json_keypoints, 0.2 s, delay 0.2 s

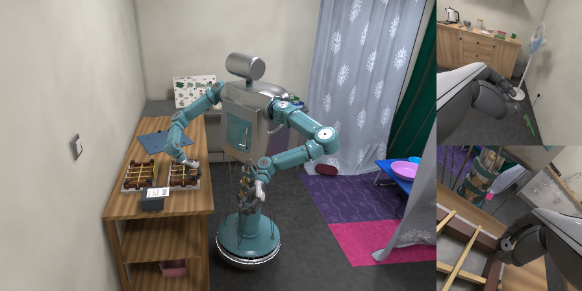R 389 -88 64, 0 0 -100, -68 73 0, 21, tips 15 28 125, 24 64 126, 6 64 126. L 505 423 222, 78 -25 -57, -31 -95 0, 13, tips 15 -33 124, 21 -61 125, 4 -61 125. Base. Camera 1194 1092 1020, -57 -68 -47, -76 65 -1
{"right": {"points": [389.5, -88.3, 184.2, 403.1, -103.4, 64.2, 375.3, -73.4, 64.2], "thumb": [14.8, 28.1, 124.8], "index": [23.8, 64.0, 126.1], "middle": [6.0, 63.9, 125.6]}, "left": {"points": [411.8, 453.4, 290.0, 500.3, 407.1, 221.6, 510.5, 438.6, 221.5], "thumb": [14.9, -32.9, 123.9], "index": [21.2, -61.1, 125.1], "middle": [4.2, -61.0, 125.1]}, "base": [0.0, 0.0, 0.000]}

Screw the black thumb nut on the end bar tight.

{"right": {"points": [389.4, -88.0, 184.2, 395.8, -97.8, 64.2, 382.1, -78.3, 64.3], "thumb": [16.8, 42.3, 120.9], "index": [22.8, 55.4, 123.9], "middle": [6.1, 57.3, 123.2]}, "left": {"points": [411.8, 453.4, 290.0, 500.4, 407.2, 221.6, 510.5, 438.5, 221.4], "thumb": [15.0, -32.7, 124.0], "index": [21.2, -60.8, 125.1], "middle": [4.2, -60.4, 125.2]}}
